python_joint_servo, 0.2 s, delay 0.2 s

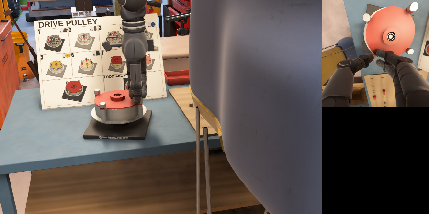R joints 118 -12 -132 113 -38 9 -137, 545 181 120, 0 0 -100, 97 -26 0, 6, tips 0 -16 177, 15 12 178, -15 13 178. Torso joints 851. Camera -427 410 534, 87 -26 -42, -30 -95 -2
arm.servo_j([2.054, -0.204, -2.304, 1.966, -0.656, 0.163, -2.386])
arm.gripper.move(0.006)
arm.move_thumb(0.000, -0.016, 0.177)
arm.move_index(0.015, 0.012, 0.178)
arm.move_middle(-0.015, 0.013, 0.178)
torso.move(0.851)

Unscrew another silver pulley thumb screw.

arm.servo_j([1.967, -0.134, -2.212, 1.954, -0.809, 0.132, -1.604])
arm.gripper.move(0.005)
arm.move_thumb(0.000, -0.015, 0.177)
